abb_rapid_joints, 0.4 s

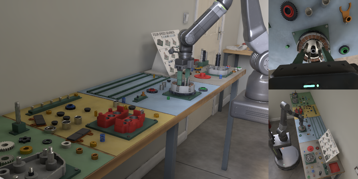R joints -33 30 108 0 42 40, 410 149 918, 0 0 -100, -13 -99 0, 59. Torso joints 465. Base. Camera -154 1511 1283, 51 -81 -27, -84 -54 3
MoveAbsJ [-32.9,29.9,108.2,0.1,42.1,40.5], vmax, fine, tool0;
g_MoveTo 59.1;
Set_torso [465.2];
Set_base [0.0,0.0,0.0];

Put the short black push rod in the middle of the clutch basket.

MoveAbsJ [-34.9,26.2,101.4,0.1,52.5,41.8], vmax, fine, tool0;
g_MoveTo 22.1;
Set_base [0.0,-0.1,0.0];
